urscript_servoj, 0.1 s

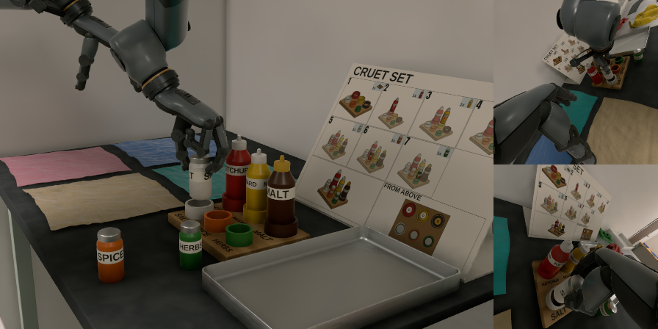R joints 75 32 -94 83 -131 84 -55, 543 -77 113, 1 0 -100, 66 -75 1, 31, tips 17 21 123, 26 69 125, 6 67 125, -14 42 56. L joints 10 65 -32 134 42 -57 24, 474 171 224, 2 0 -100, -82 58 -1, 96, tips 17 13 122, 29 -106 123, 6 -107 125, -18 -107 121. Torso joints 789. Base. Camera 107 -919 390, 51 81 -28, 85 -53 1
servoj([1.3043, 0.5656, -1.6363, 1.4460, -2.2815, 1.4679, -0.9526]) # right
rq_move(173) # right
set_thumb([0.017, 0.021, 0.123]) # right
set_index([0.026, 0.069, 0.125]) # right
set_middle([0.006, 0.067, 0.125]) # right
set_ring([-0.014, 0.042, 0.056]) # right
servoj([0.1667, 1.1400, -0.5633, 2.3466, 0.7397, -1.0025, 0.4254]) # left
rq_move(0) # left
set_thumb([0.017, 0.013, 0.122]) # left
set_index([0.029, -0.106, 0.123]) # left
set_middle([0.006, -0.107, 0.125]) # left
set_ring([-0.018, -0.107, 0.121]) # left
set_torso([0.789])
set_base([0.000, 0.000, 0.0000])

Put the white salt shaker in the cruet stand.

servoj([1.2994, 0.5668, -1.6395, 1.4487, -2.2842, 1.4613, -0.9521]) # right
rq_move(212) # right
set_thumb([0.019, 0.034, 0.120]) # right
set_index([0.025, 0.061, 0.123]) # right
set_middle([0.006, 0.061, 0.123]) # right
set_ring([-0.013, 0.042, 0.057]) # right
set_base([0.000, 0.000, 0.0002])
